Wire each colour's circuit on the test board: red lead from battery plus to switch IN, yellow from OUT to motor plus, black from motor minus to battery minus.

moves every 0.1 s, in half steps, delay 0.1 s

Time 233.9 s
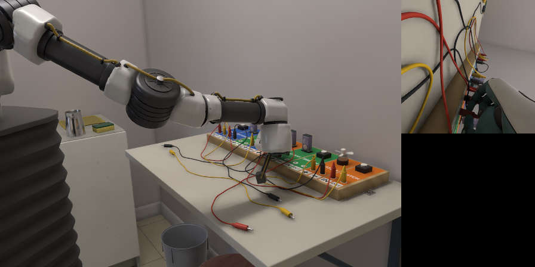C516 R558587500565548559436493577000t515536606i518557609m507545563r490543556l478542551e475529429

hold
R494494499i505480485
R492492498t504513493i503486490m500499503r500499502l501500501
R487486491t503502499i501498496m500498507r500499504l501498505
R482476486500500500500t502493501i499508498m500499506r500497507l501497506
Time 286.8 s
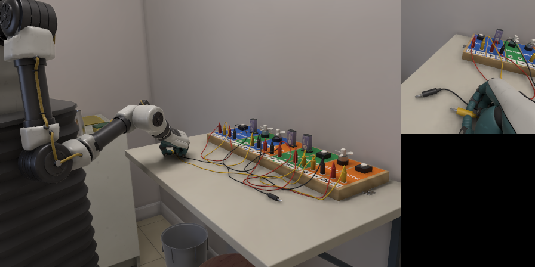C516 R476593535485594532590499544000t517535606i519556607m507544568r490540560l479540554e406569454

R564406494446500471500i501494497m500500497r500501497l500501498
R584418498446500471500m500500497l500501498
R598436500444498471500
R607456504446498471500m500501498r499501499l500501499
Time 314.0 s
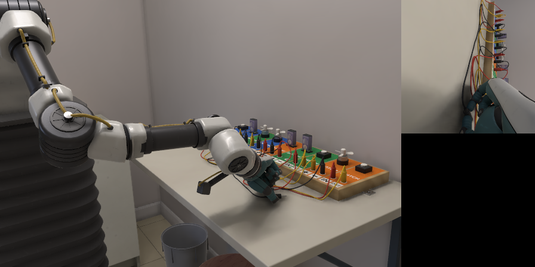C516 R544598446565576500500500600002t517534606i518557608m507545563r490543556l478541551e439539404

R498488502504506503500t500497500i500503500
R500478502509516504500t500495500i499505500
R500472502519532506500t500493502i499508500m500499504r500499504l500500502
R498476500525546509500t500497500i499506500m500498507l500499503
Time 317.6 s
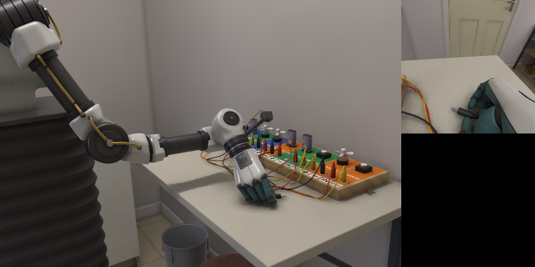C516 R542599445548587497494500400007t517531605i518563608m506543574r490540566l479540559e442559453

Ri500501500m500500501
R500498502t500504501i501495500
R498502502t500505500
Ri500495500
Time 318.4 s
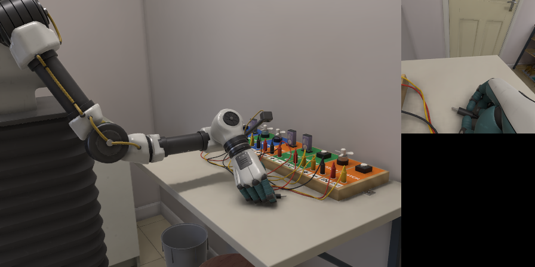C516 R542599445549587497494500400002t518533606i519557607m506543574r490540566l478540559e442559453

Rt500507497m500500497r500500497l501500497
R498498500t500505499i501496499m500500497r500500497
R498496500498498502500t500502500i500498500m500500497r500500497l501501498
R500482498486486508500m500500497r500500497l500500498
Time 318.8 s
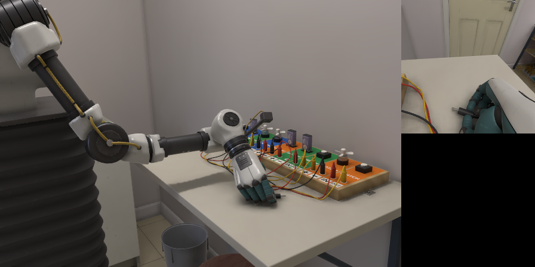C516 R542599445548588497495499400001t518534606i519557608m507543569r490540561l479540555e442559454

R501464496470472517500t500503499i500496499m500500497r500500497l500500498
R504446499461462521500t500502499i500497499m500500497l500500498
R505438505459460523500m500500497r500501498l500501498
R508432514461460523500t501503498i501497498m500501498
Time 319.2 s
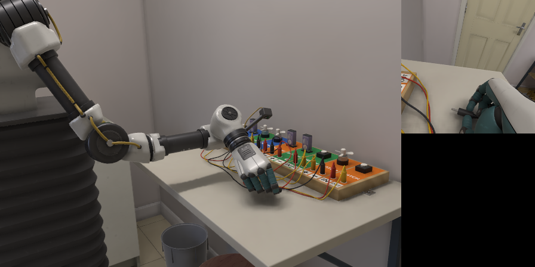C516 R543590445537592485521476405001t518534606i518557608m507544566r490541559l479541553e442559454

R508430520461460523500t500503499r500501499
R511436529459460523500t500502499r499501499
R516446536459460523500
R518458546459460523500
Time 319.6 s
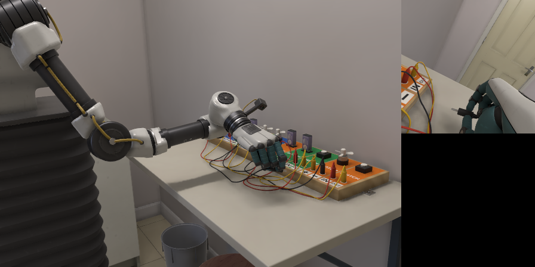C516 R545580449530591472546460421001t518534606i519557608m507544565r490542558l478541552e443559457

R518468554461460523500
R519476563461460523500
R520480565461460523500
R520482565461460521500r500501500
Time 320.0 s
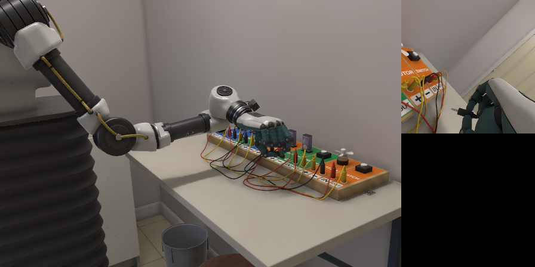C516 R549575459525586455571452448001t518534606i519557608m507544565r490542558l478541552e445557465

R522484567461460521500
R521482569461460523500i500498499
R521484569461460523500
R519484571461460523500
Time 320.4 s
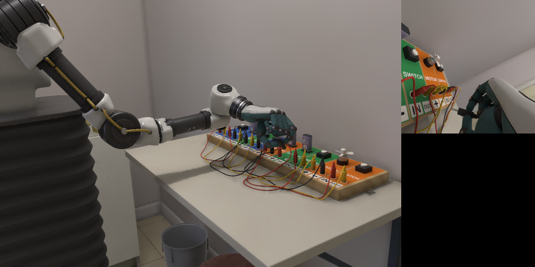C516 R553572472526576440588455482001t518534606i519557608m507544565r490542558l478541552e446555474

R519488571461460521500i500497499
R518494565461460521500
R518504554461460523500
R518516542461460523500t501503498i501496498
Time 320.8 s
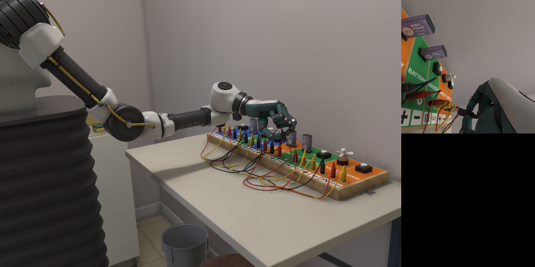C516 R558571485534561429594472520001t518534606i518557608m507544565r490542558l478541552e447552480

R516524532463462521500t501504498m500500499r500500499l500500499
R512532523466464520500t501505498i501495497m500500498l500501499
R509536516470468519500t500504498r500501498
R504536511479476512500t500502499i500498499r500501499
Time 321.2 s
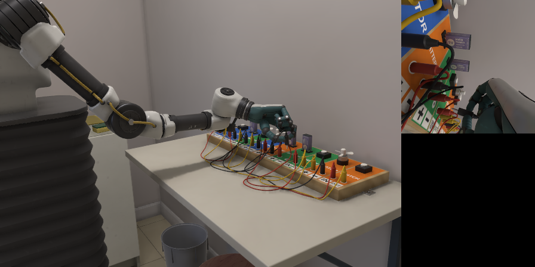C516 R562578489543550425589492545001t518535606i519556608m507544563r490543556l478542551e448551481

R503532507486486508500m500500501r500500501l501500501
R500518502493494503500l501499501
R500504500498498502500t500503499i501496498m500500502
hold
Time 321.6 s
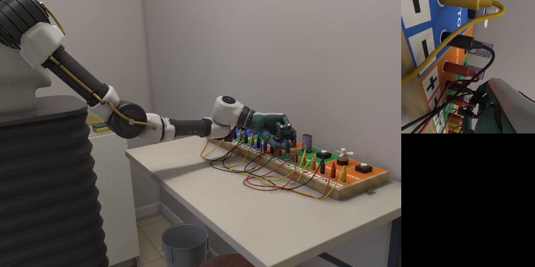C516 R562581490545548425587496549001t518534606i518557608m507544564r490542558l479541552e448551480

R496496501
hold
hold
R496500501
R495506503
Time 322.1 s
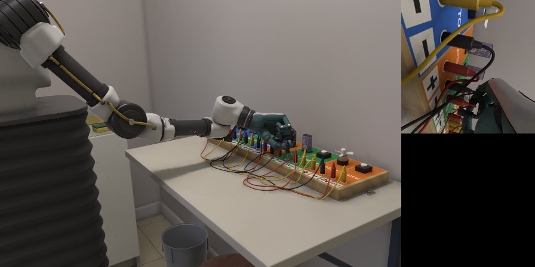C516 R562581490545548425587496549001t518534606i519556608m507544565r490542558l479541552e448551480

R495510503
R498508502
hold
hold
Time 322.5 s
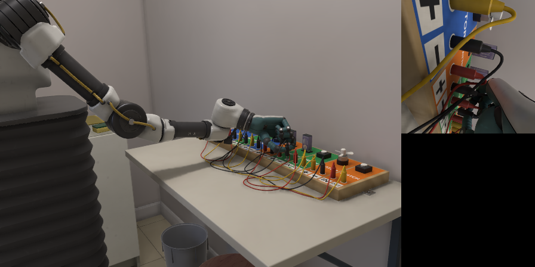C516 R562584490545548425587496549001t518534606i519556608m507544565r490542558l479541552e448551480

hold
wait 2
R496494501
hold
hold
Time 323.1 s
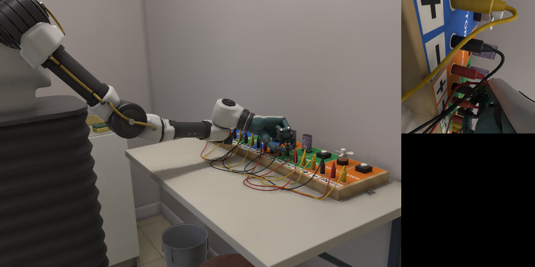C516 R562583490545548425587496549001t518534606i519556608m507544565r490542558l479541552e448551480

hold
R496500499
R496502499t501506497i501494497r500500501l500500501
Rt501509496i501491496r500499500l501500500
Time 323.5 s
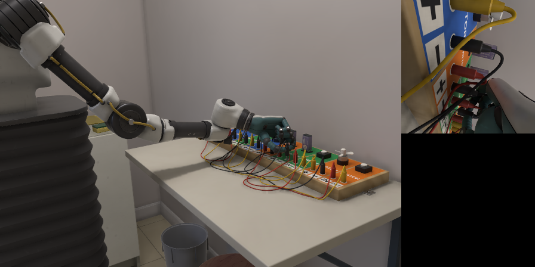C516 R562584490545548425587496549001t518534606i519556608m507544565r490542558l479541553e448551480

Rm500500499r500500499l500500499
Rt501509496i502491495m500500498r500501498
Rl500501499
Ri502490495l500501499
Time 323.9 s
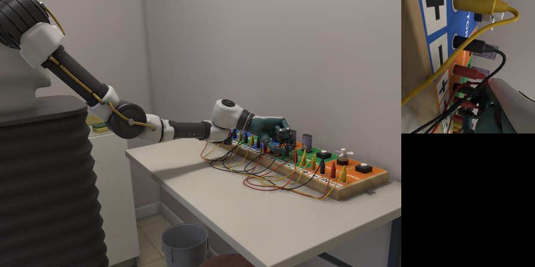C516 R562584490545548425587496549000t518535606i519556608m507544564r490543557l478542551e448551480

R498500502t501512494i502488493m500501499
R496504501t502514492i503486491r500500499
R496508501t502516491i503484490
R496510499t503518489i504483488
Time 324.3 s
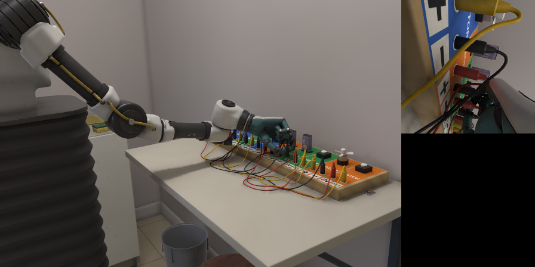C516 R562585490545548425587495549001t517535606i519556608m507545563r490543556l478542551e448551480

R498510500t503520488i505481487
R496512499i504481487
R496516499
R496518499
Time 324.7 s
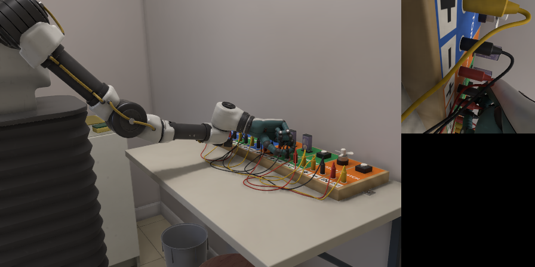C516 R562586490545548425587495549000t517535606i519556608m507546563r490543556l478542551e449551480

R496518499
R496518499
R494520499
R500498502500500500500
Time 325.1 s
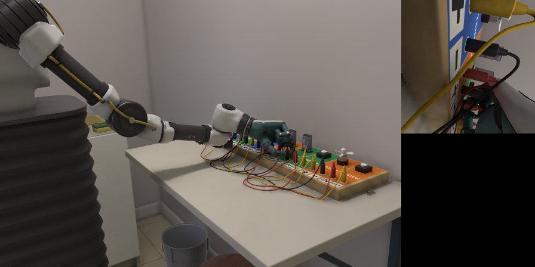C516 R562587490546548425587495549000t516536606i519556608m507546563r490543556l478542551e449550480

R498498500
hold
hold
hold
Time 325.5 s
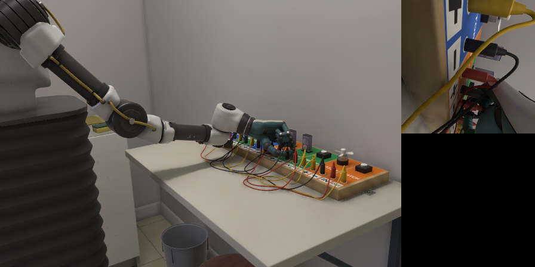C516 R562587490545548425587495549000t516535606i519556608m507546563r490543556l478542551e449551480

hold
R494496499498498500500
R494492501t503516491i503485489m500499502r500500501l501499501
R490484508t502505498i501497496m500498506r500499504l501498504
R484474517t501495501i499507499m500500507r500498509l500499505
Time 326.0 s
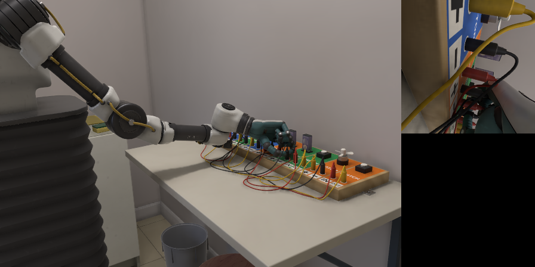C516 R562586490546548425587496550000t517535606i519556608m507544565r490542557l479541552e448552480

R479458524t500492501i499510499m500498508r500498507l501498507
R475444526500500500500t499491502i498510500m499500507l500499505
R470436519t499496500i499504501r500500502
R461434511m500500501r500500502l500500501
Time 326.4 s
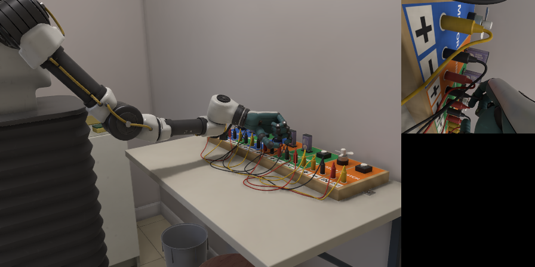C516 R556576495546548425586496550013t517528607i517567608m506544575r490540565l478539559e444553483

R444434506i500499500
R431434501
R416438500
R415444498
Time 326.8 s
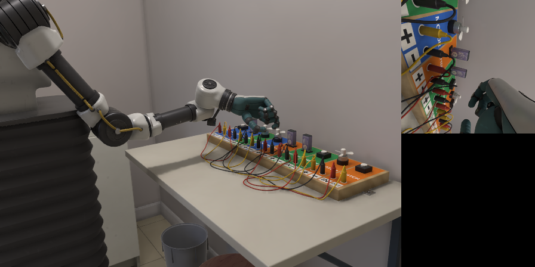C516 R543565495546548426586495550012t517528607i517566608m506543574r490540566l479539559e434558484

R439462499
hold
hold
hold
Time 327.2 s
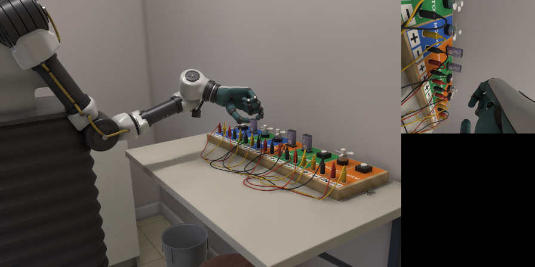C516 R538561495546548425586496550012t517528607i517566608m506543574r490540566l479539559e428560485

hold
hold
R496496501
R495496503
hold
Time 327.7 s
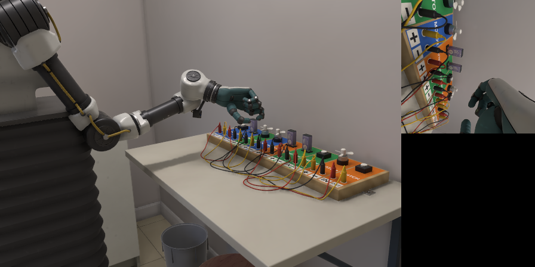C516 R538562495546548425587496550012t517528607i517566608m506543574r490540566l479539559e428560486

hold
hold
hold
hold
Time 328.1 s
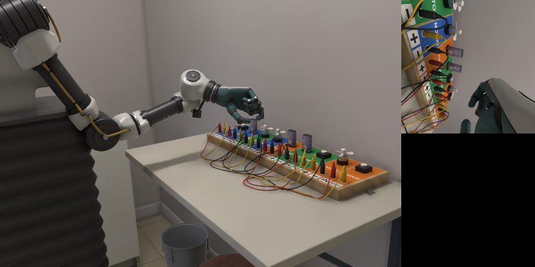C516 R538562495546548425587496550012t517528607i517566608m506543574r490540566l479539559e428560486

hold
hold
hold
hold
